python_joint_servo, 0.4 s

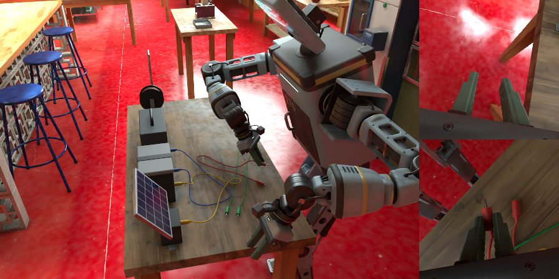R joints 99 18 -103 115 -81 59 127, 249 37 77, -43 30 -85, 58 81 -1, 13. L joints 121 99 -108 116 75 -56 20, 428 525 159, 51 0 -86, 0 -100 0, 30. Torso joints 464. Base. Camera 647 1134 903, -15 -84 -53, -98 19 -3
right.servo_j([1.722, 0.315, -1.796, 2.014, -1.408, 1.031, 2.210])
right.gripper.move(0.013)
left.servo_j([2.111, 1.732, -1.889, 2.016, 1.310, -0.970, 0.353])
left.gripper.move(0.030)
torso.move(0.464)
base.move(0.000, 0.000, 0.000)

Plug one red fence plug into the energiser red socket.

right.servo_j([1.759, 0.298, -1.744, 1.820, -1.193, 1.400, 1.527])
right.gripper.move(0.000)
